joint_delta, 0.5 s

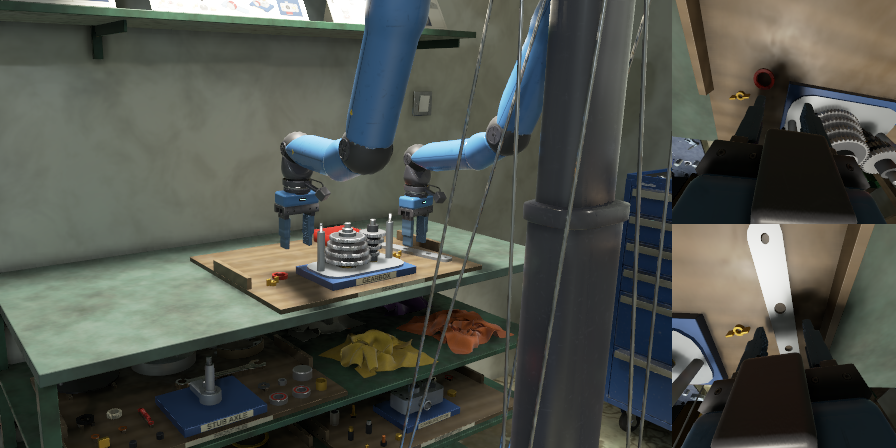R joints 2 17 64 0 -80 -15, 531 -228 50, 0 0 -100, 22 -97 0, 52. L joints -8 14 78 0 -89 8, 525 153 99, 4 -1 -100, 0 -100 1, 52. Torso joints 833. Base. Camera -764 935 483, 80 -56 -22, -57 -82 1

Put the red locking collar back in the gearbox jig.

R500499501500499500500 L550546348501583453500 B500500500
